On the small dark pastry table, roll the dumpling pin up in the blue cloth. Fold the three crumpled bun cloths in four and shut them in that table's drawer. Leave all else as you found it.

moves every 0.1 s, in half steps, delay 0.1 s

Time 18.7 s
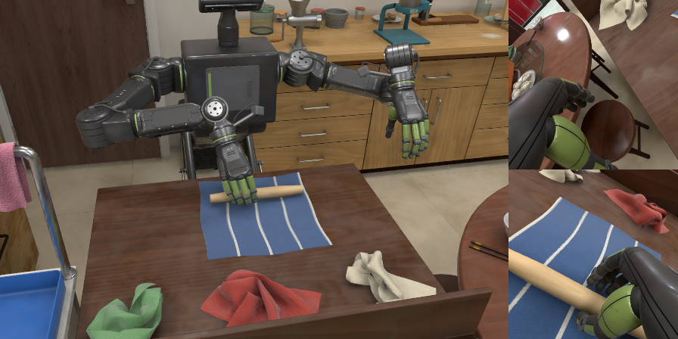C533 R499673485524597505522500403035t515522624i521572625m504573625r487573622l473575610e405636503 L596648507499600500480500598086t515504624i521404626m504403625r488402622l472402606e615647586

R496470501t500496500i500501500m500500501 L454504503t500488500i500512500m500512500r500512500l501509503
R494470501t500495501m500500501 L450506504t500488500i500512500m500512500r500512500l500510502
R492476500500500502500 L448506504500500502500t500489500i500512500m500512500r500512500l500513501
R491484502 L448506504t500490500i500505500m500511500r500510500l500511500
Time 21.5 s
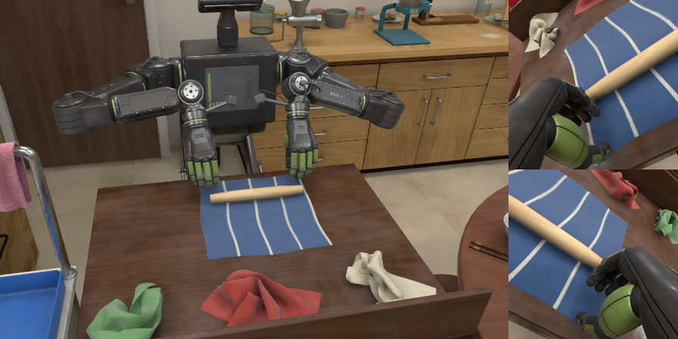C533 R475672499509600502520500402036t515521624i521572625m504572626r487573622l473575610e390632510 L528671508492600499480500598036t515479625i521428625m504428625r488427622l473425610e598647550

L497510504
hold
R500498502
hold
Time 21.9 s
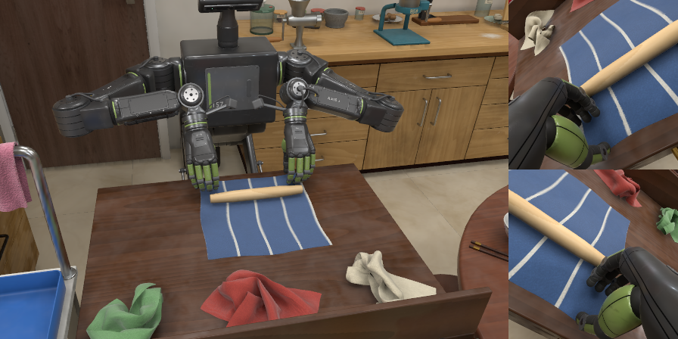C533 R475674499509600502520500402036t515521624i521572625m504572626r487573622l473575610e390633510 L527674508492600499480500598036t515479625i521428625m504428625r488427622l473425610e598649550

hold
hold
L500496502
R502498502
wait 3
R500500500 L500498500
R500502498 L501502496
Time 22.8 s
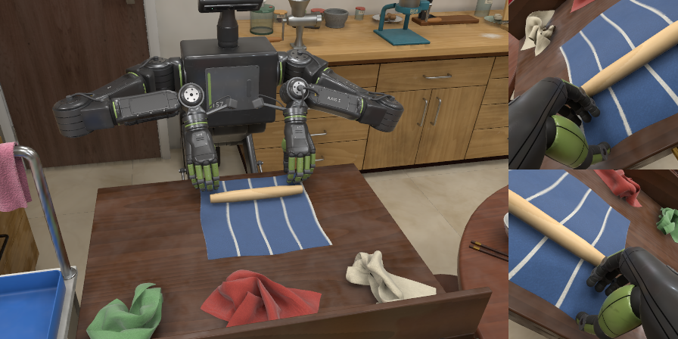C533 R475674499509600502520500402036t515521624i521572625m504572626r487573622l473575610e390633510 L527673508492600499480500598036t515479625i521428625m504428625r488427622l473425610e598648550

R500504498 L501504494
R501504496 L501504496
R501504496 L501504496
R501504496 L501504494
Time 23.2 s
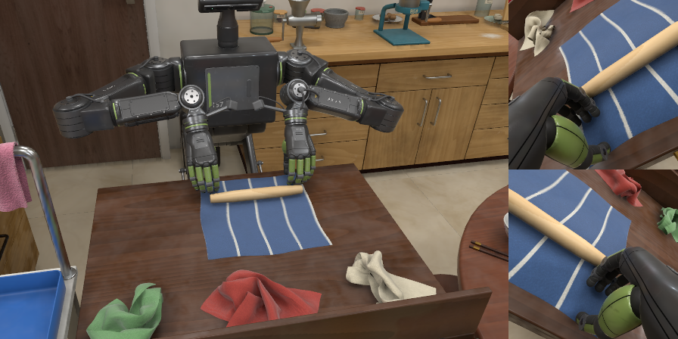C533 R475675498509600502520500402036t515521624i521572625m504572626r487573622l473575610e390634510 L527674507492600499480500598036t515479625i521428625m504428625r488427622l473425610e598649550

R500504498 L501504496
hold
hold
Rm500502500 Lm500498501
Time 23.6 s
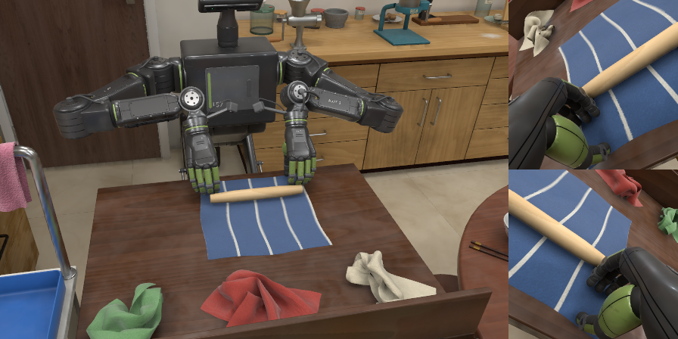C533 R475676497509600501520500402036t515521625i521572625m504571625r487573622l473575610e390634510 L528675506492600498480500598036t515479625i521428625m504429625r488427622l473425610e598649550

R500502502
L500502502
R500502500 L500504502
R500504500m499502501
Lm499497501
Lt500500499
Rt500501500m500503501
hold
Lm500497502
Lt500500501
Rm500503502 Lt500498500i500501500m500499501r500506500l500506500
Lt500500501i500500501r500500499l500500499
Rt500506500i500496500m500497501r500495500l500496500 L500504500500500502500t500496500i500505500m500504500r500505500l500504500
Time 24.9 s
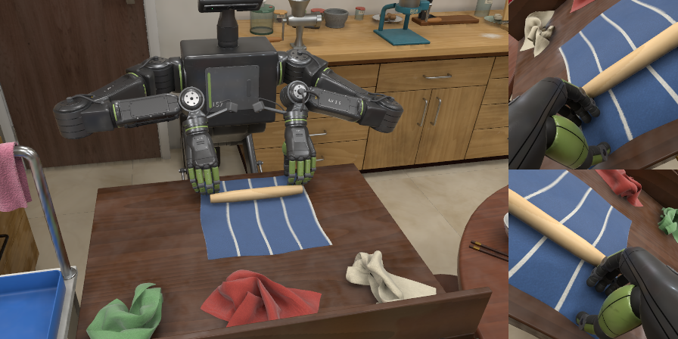C533 R475676497509600501520500402036t515521624i521572625m504572625r487573622l473575610e390634510 L528675506492600498480501598035t515478624i521428625m504429625r488428622l472427610e598649550

R500504500498500500500m500496501 L500506500498500502500t500496500i500506500r500505500l500505500
R500504498496500499500t500505500i500496500m500496500r500495500 L500506498496500499500t500495500i500507500m500504501r500504500l500505500
R500506498t500505500i500496500m500495500r500495500l500495500 L500506498t500495500i500506500m500504500r500505500l500505500
R501506496i500496500m500495500r500495500 L501506496i500506500m500505500r500505500l500505500
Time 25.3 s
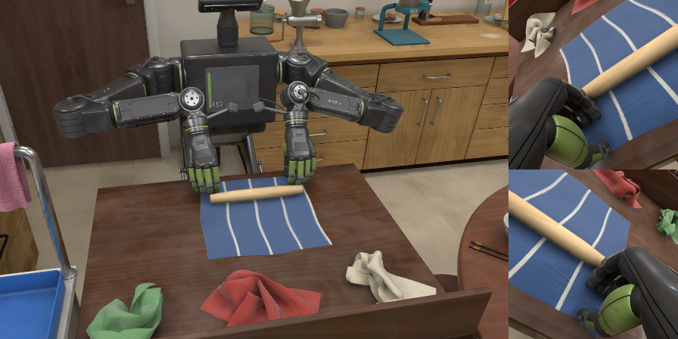C533 R475676497509600499520498402027t515526625i521568625m504568625r487568622l473571610e390634510 L528675506492600496480502598028t515476624i521434626m504432625r488434622l472432609e598650551

R501506494t500505500i500496500m500495500r500495500l500495500 L501506494t500495500i500506500m500505500l500505500
R502504492t499505500i500496500m500495500r500495500l500494500 L504504493t500495500i500506500m500505500r500505500l500505500
R501504494t499505500i500496500m500495500r500495500l500494500 L503506495t500494500i500506500m500505500r500505500l500505500
R501504494t499505500i500496500m500495500r500495500l500494500 L501506494t500494500i500507500m500505500r500505500l500505500
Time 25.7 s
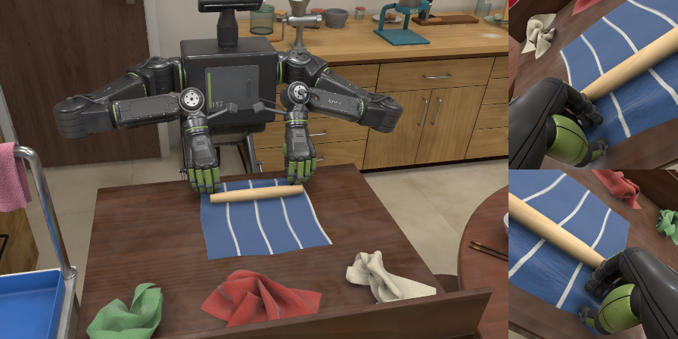C533 R475676496510600500520498402017t516530625i521563625m504562625r487562622l472565610e390634510 L528675505492600496480502598017t515472625i521441626m504438625r488439622l472438609e598650551

R501504494t500506500i500496500m500495500r500495500l500494500 L501504496t500494500i500507500m500505500r500505500l500505500
R501504494t500506500i500496500m500495500r500495500l500494499 L501506496t500494500i500507499m500505500r500505500l500505500
R499504494t500506499i500496500m500495500r500495500l500494499 L503506495t500493500i500507498m500505500r500505500l500506500
R499506496t499506499i500495500m500495500r500494500l500494500 Lt500492499m500505500r500505500l500506500
